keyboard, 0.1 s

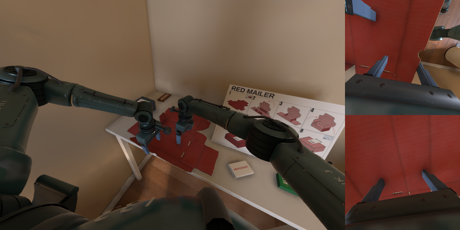R 60 494 415, 0 100 0, 50 0 87, 101. L -93 464 330, 4 100 5, -51 6 -86, 78. Base. Camera 509, 0 65 76, 100 0 0

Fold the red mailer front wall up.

L> a4 f2 s7 x2
